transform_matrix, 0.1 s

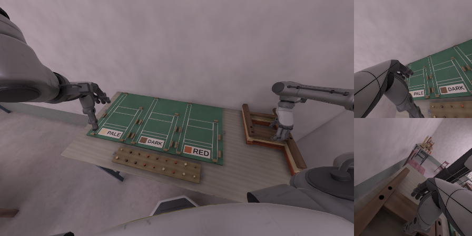R 395 -621 78, 0 1 -100, -93 37 0, 74, tips 11 6 134, 25 96 136, 6 96 135, -11 95 131. L 446 192 340, 0 0 -100, -100 0 0, 104, tips 9 10 133, 25 -112 135, 6 -113 135, -11 -113 131. Base. Camera 130 -15 637, 63 -11 -77, -17 -98 0
right matrix: -0.366 -0.931 0.001 0.395 -0.931 0.366 0.007 -0.621 -0.007 0.001 -1.000 0.078; gripper: 0.074; thumb: 0.011 0.006 0.134; index: 0.025 0.096 0.136; middle: 0.006 0.096 0.135; ring: -0.011 0.095 0.131
left matrix: 0.000 -1.000 -0.002 0.446 -1.000 0.000 0.001 0.192 -0.001 0.002 -1.000 0.340; gripper: 0.104; thumb: 0.009 0.010 0.133; index: 0.025 -0.112 0.135; middle: 0.006 -0.113 0.135; ring: -0.011 -0.113 0.131
base: 0.000 0.000 0.000

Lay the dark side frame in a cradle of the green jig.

right matrix: -0.367 -0.930 0.003 0.397 -0.930 0.367 0.005 -0.623 -0.005 -0.001 -1.000 0.060; gripper: 0.066; thumb: 0.012 0.011 0.134; index: 0.025 0.093 0.136; middle: 0.006 0.091 0.135; ring: -0.011 0.090 0.131
left matrix: 0.001 -1.000 -0.003 0.447 -1.000 -0.001 0.000 0.191 0.000 0.003 -1.000 0.340
